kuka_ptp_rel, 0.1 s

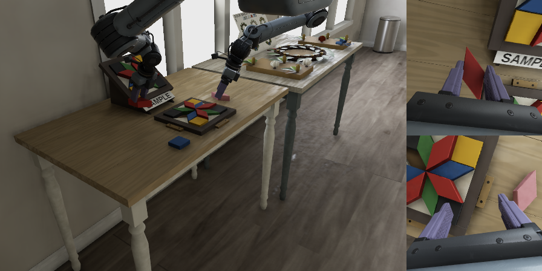R joints 16 48 -61 113 -32 -49 -110, 363 -144 82, 36 23 -91, 54 -84 0, 83. L joints 48 37 -77 92 -48 -51 -59, 535 169 117, 46 3 -89, 6 -100 0, 39. Torso joints 578. Base. Camera -481 926 603, 58 -66 -48, -76 -65 -2

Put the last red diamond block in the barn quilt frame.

R: PTP_REL {A1 -1.35, A2 3.31, A3 2.08, A4 2.06, A5 -1.38, A6 0.29, A7 5.54}
R: GRIP(94.0)
L: PTP_REL {A1 -2.47, A2 -1.53, A3 2.13, A4 2.45, A5 -5.82, A6 -4.51, A7 7.71}
L: GRIP(29.0)
